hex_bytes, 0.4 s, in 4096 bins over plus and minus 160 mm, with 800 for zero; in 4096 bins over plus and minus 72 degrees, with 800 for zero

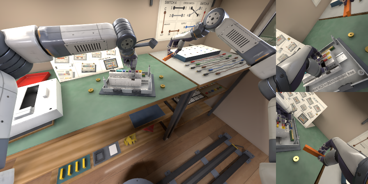R 200 194 566, -17 97 17, -69 -24 69, 6, tips 14 36 124, 24 56 126, 6 58 125, -10 43 56, -22 42 51. L -25 257 456, 0 100 -1, -7 -1 -100, 21, tips 15 -24 124, 15 -76 125, 6 -44 68, -10 -40 60, -21 -40 55. Base. Head -2 41. Camera 335, 0 66 75, 100 0 0

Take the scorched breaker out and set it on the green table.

800800800800800800FFF8008008008008008008008008008008008008008008008047F979A800800800F0A7FF80480E8068027F48007FF7DD8017FA7EF7F97F37DE800800800800800
